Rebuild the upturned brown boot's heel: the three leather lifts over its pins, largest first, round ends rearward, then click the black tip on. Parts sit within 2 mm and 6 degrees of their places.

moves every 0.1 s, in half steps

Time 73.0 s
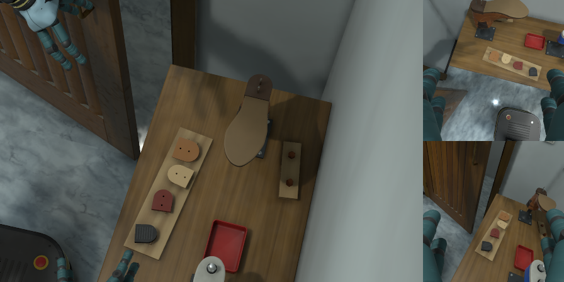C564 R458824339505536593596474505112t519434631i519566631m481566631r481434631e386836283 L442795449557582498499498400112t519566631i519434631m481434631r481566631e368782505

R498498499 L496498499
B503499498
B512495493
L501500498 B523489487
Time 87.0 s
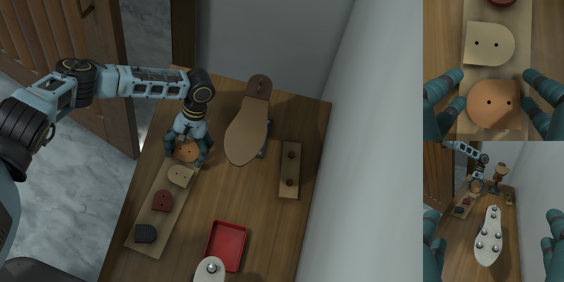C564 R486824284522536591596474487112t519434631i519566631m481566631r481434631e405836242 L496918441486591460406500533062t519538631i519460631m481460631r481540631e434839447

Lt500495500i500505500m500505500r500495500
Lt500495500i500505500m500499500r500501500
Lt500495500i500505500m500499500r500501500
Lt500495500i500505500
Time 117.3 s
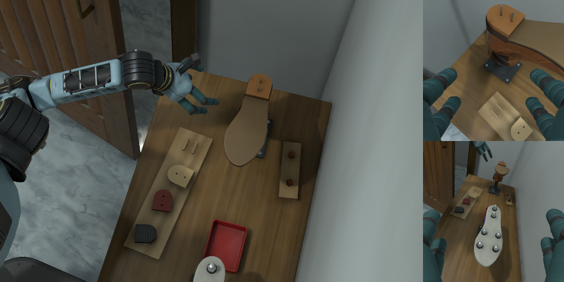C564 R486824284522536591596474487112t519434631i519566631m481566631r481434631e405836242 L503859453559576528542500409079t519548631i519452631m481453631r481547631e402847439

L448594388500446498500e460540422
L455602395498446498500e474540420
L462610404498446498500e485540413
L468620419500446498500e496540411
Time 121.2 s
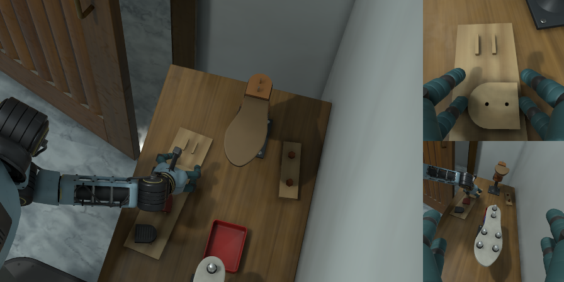C564 R486824284522536591596474487112t519434631i519566631m481566631r481434631e405836242 L493917430528574561591500458057t519536631i519463631m481462631r481537631e403862397

Lt500495499i500508499m500508499r500492499
Lt500503501i500497500m500500499r500500499
Lt500508501m500499500r500501500
hold
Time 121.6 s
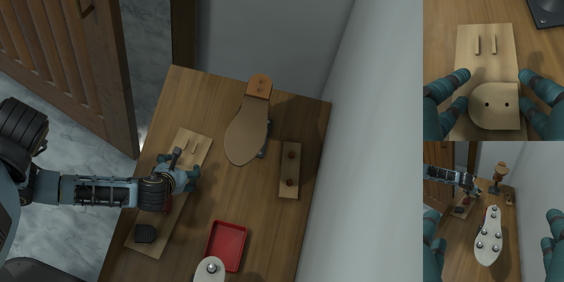C564 R486824284522536591596474487112t519434631i519566631m481566631r481434631e405836242 L493917430528574561591500458053t519535631i519466631m481462631r481538631e403862397

Lt500502500m500501500r500499500
hold
L500488500m500502500
L500468500r500498500
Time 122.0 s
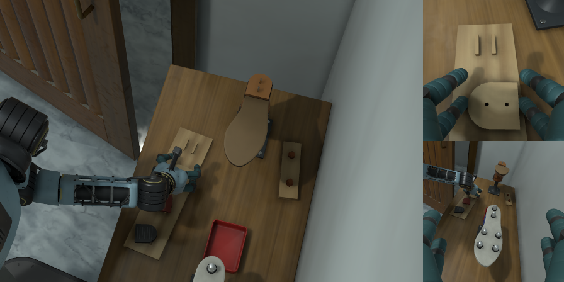C564 R486824284522536591596474487112t519434631i519566631m481566631r481434631e405836242 L493916430528574561591500458056t519536631i519464631m481462631r481538631e403862397

L501440504500506500500
L503412510500518500500m500502500
L507394521500530500500e474492541
L514384534500540500500r500498500e476488563
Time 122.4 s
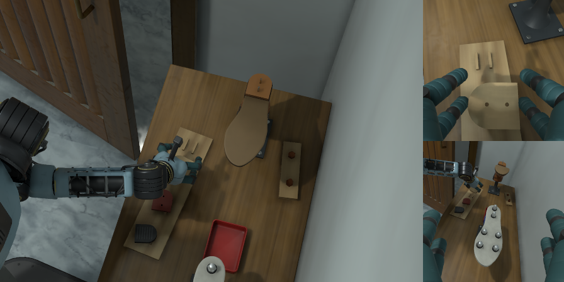C564 R486824283522536591596474487112t519434631i519566631m481566631r481434631e405836242 L494903432534574558586500449056t519536631i519464631m481463631r481537631e400862399

L520384545500548500500m500503500r500497500e483486581
L527386554500550500500e490482589
L530390560500552500500e499478597
L536394567500552500500e507474602
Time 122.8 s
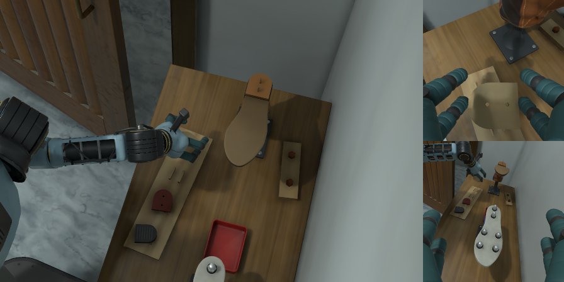C564 R486824284522536591596474487112t519434631i519566631m481566631r481434631e405836242 L499885440548575546570500428056t519536631i519464631m481463631r481537631e398859412

L537398573500554498500e514468605
L538400576500554498500e519462603
L540402578500552498500e525456600
L542404580500552498500m500503499
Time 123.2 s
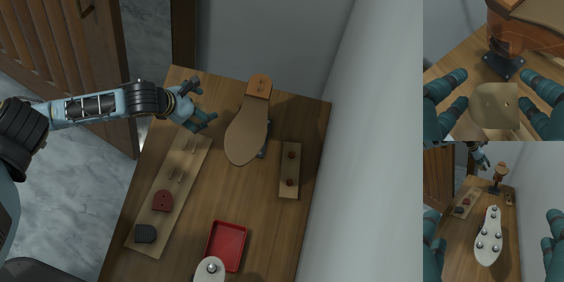C564 R486824284522536591596474487112t519434631i519566631m481566631r481434631e405836242 L506870452559575531546500411056t519536631i519464631m481463631r481537631e400854429

L546404579500552498500r500497499
L552406577500552498500
L561410571500552498500m500503500r500496500
L575418562500552498500m500504500r500496500
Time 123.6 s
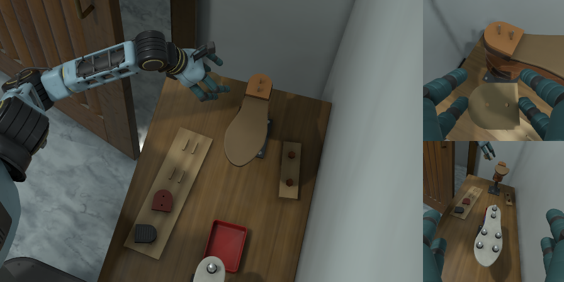C564 R486824284522536591596474487112t519434631i519566631m481566631r481434631e405836242 L515856464565575513519500402056t519536631i519464631m481463631r481537631e408846442

L589434546500552498500
L606454524500552498500
L613480503500550498500
L611502486500548498500
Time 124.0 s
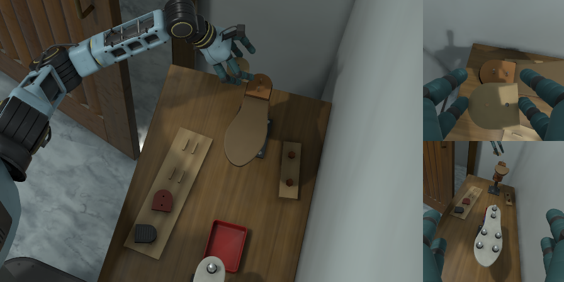C564 R486824284522536591596474487112t519434631i519566631m481566631r481434631e405836242 L532850468566575493491499400056t519536631i519464631m481463631r481537631e424836452

L591520482500538498500e578454518
L565532484500526498500
L538532491502514498500
L517524494r500496500
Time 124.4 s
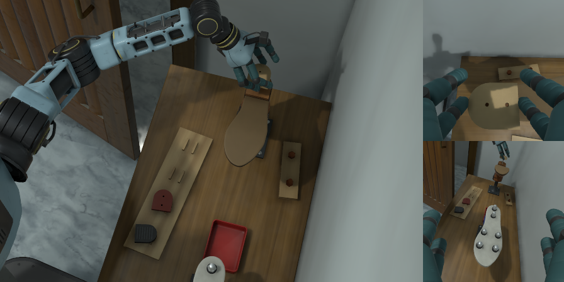C564 R486824284522536591596474487112t519434631i519566631m481566631r481434631e405836242 L543854465565574484476500403056t519536631i519464631m481463631r481537631e434830454

hold
Lm500504501
hold
hold
